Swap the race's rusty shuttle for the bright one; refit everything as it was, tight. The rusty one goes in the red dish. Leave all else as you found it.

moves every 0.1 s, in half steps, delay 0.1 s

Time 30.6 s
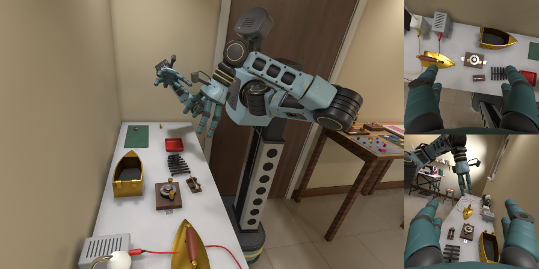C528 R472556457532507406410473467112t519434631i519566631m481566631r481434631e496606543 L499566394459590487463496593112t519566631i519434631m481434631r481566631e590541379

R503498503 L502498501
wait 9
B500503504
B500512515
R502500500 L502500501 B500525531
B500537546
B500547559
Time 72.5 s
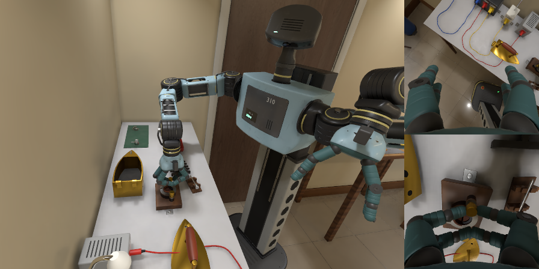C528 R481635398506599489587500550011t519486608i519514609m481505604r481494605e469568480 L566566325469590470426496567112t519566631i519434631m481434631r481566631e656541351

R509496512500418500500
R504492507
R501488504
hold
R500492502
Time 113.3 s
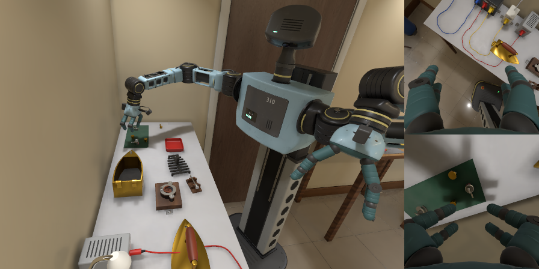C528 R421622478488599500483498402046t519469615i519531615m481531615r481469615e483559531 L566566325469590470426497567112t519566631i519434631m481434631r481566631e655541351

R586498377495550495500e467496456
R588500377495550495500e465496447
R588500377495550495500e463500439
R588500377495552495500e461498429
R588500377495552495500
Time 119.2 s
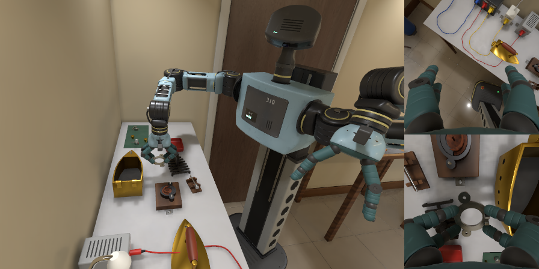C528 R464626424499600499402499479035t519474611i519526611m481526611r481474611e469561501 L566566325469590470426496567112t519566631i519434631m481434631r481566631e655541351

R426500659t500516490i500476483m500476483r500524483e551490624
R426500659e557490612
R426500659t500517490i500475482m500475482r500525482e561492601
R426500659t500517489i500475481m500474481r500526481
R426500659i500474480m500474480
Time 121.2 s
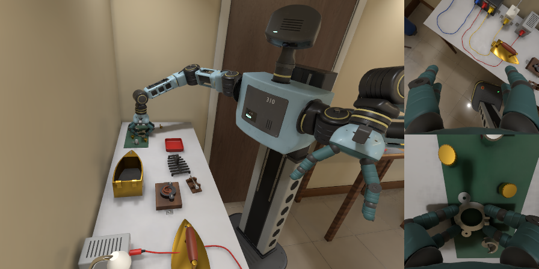C528 R425646508500600499402500479035t518474611i519526611m481526611r481474611e489562537 L566566325469590470426497567112t519566631i519434631m481434631r481566631e655541351

Rt500523483i500469469m500468469
Rt500523482i500468468m500468468r500532469
hold
hold
R500500500
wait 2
Rt500524482i500468467m500468467r500532468
R500500500500500500500
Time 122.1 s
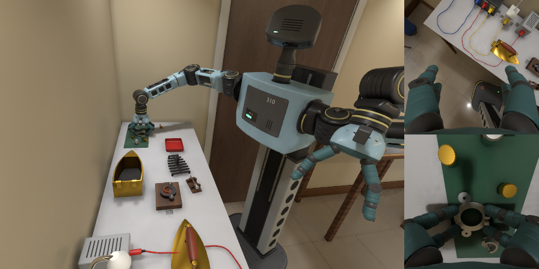C528 R425646508500600500402500479035t518474611i519526611m481526611r481474611e489562537 L566566325469590470426497567112t519566631i519434631m481434631r481566631e655541351

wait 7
Rt500520487i500471475m500471475r500529476
Rt500509496i500486493m500486493r500514493
Rt500500501i500501501m500501501r500500501
Rt500498502i500502502m500502502r500498502
hold
hold
R502500501
R502498501
R504494501
R504482501
R504466501t500502498i500499498m500498498r500502498
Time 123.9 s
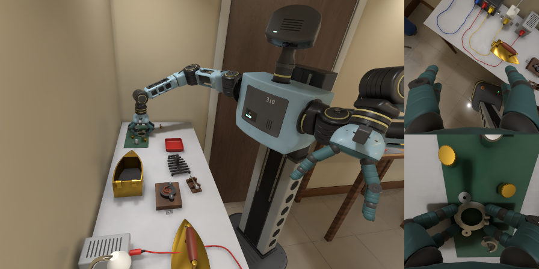C528 R425645508500600500402500479039t518473613i519527613m481528613r481472613e489562537 L566566325469590470426497567112t519566631i519434631m481434631r481566631e655541351

R503448497500498500500t500502497i500499497m500498497
R506434490500496500500i500499497r500502497
R516422470500486500500t500503499i500495498m500496498r500505498
R526412443500476502500t500512493i500481489m500482489r500518489
R539422413500464502500t500503498i500494498m500494498r500505498
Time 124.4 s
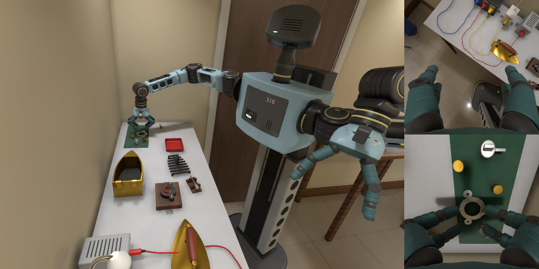C528 R426634506499600500403499475031t518476610i519524610m481524610r481477610e492560539 L566566325469590470426497567112t519566631i519434631m481434631r481566631e655541351

R548442388501456504500t500496501i500505501m500505501r500495501
R554466372503450503500
R556482364501446504500
R560492361501444504500m500503501r500497501
R562496360501444504500
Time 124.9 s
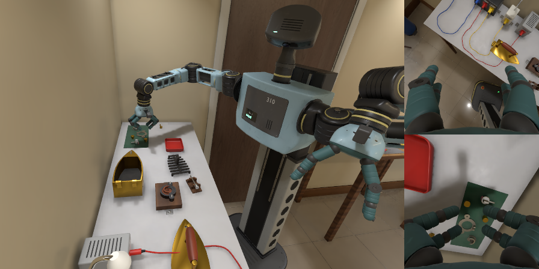C528 R435624483497600501416497446033t518475609i519524609m481525609r481476609e490559538 L566566325469590470426497567112t519566631i519434631m481434631r481566631e655541351

R562498360501444504500e447506439
R562498360500446502500
R562498360500446502500
R564498360500446502500
R564498360501444504500
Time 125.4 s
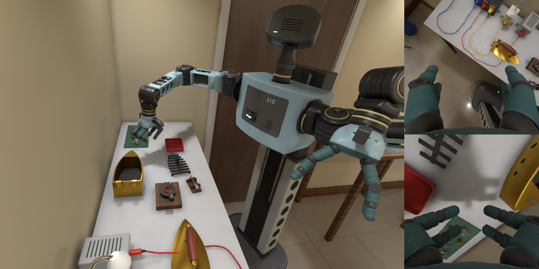C528 R446624454494600500442497418034t518475609i519525609m481525609r481475609e480561526 L566566325469590470426497567112t519566631i519434631m481434631r481566631e655541351

R566498359501444504500
R565498357500444502500e457506379
R565498357502444501500e464502373
R565498357502444501500e473500369
R566500359500444502500e485504364
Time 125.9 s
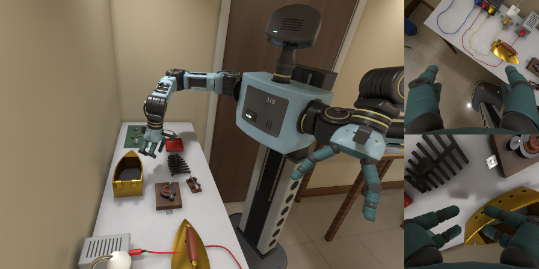C528 R458624425492600500477498403034t518475609i519525609m481525609r481475609e470563504 L566566325469590470426497567112t519566631i519434631m481434631r481566631e655541351

R566506361500446502500e496506367
R565514366500448502500
R557528384500456502500
R545540409500464500500
R530546442498476500500
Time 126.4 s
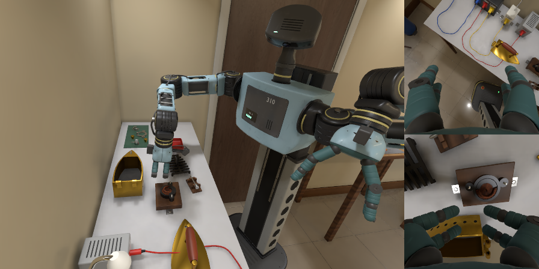C528 R471627398492600499513500401034t518475609i519525609m481525609r481475609e469564477 L566566325469590470426497567112t519566631i519434631m481434631r481566631e655541351

R515546468498486500500
R507540488
R501532498
R500524502
R500518502
